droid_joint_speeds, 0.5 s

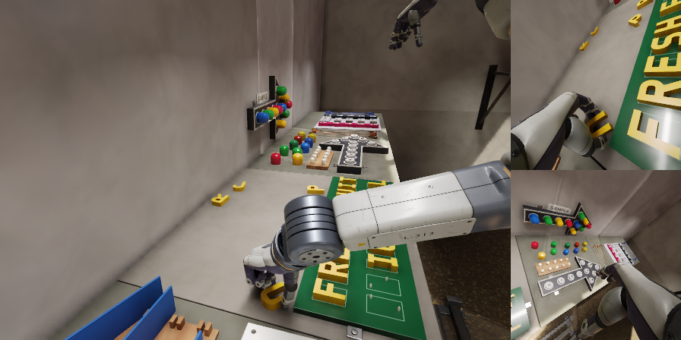R joints 99 10 -76 100 -117 102 -96, 516 58 461, 0 0 -100, 100 0 0, 96, tips 15 -12 123, 21 106 124, 4 106 125, -13 107 122, -28 104 102. L joints -51 20 60 80 90 -52 -66, 54 652 14, -1 0 -100, -96 -27 0, 35, tips 15 -23 124, 23 -73 125, 6 -73 125, -10 -40 64, -21 -39 57. Torso joints 883. Base. Camera -345 784 413, 91 -22 -34, -25 -97 -3

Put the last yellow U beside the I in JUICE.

[0.00, 0.00, 0.00, 0.00, 0.00, 0.00, 0.00, 0.00, 0.000, 0.000, 0.000, 0.000, 0.000, 0.000, 0.000, 0.000, 0.000, 0.000, 0.000, 0.000, 0.000, 0.000, 0.000, 0.29, -0.13, 0.30, -0.01, -0.35, -0.33, -0.04, 0.79, 0.000, 0.000, 0.000, 0.000, 0.004, -0.001, 0.000, 0.003, -0.002, 0.000, 0.000, -0.009, 0.000, -0.002, -0.007, 0.000, 0.000, 0.000, 0.000]
